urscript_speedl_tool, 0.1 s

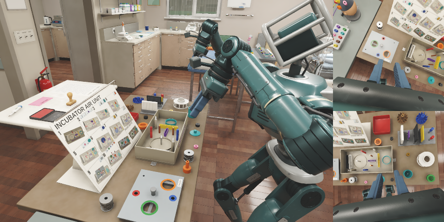R 128 288 1085, -39 92 1, 6 1 100, 28. L 91 293 587, -46 89 2, 6 1 100, 28. Base. Camera 630, 1 45 89, 100 -2 0

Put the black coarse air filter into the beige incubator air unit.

speedl(in_tool([0.000, 0.000, 0.000, 0.00, 0.00, 0.00]), a=5) # right
rq_move(189) # right
speedl(in_tool([0.000, 0.000, 0.000, 0.00, 0.00, 0.00]), a=5) # left
rq_move(190) # left
set_base([0.134, -0.136, -0.06])
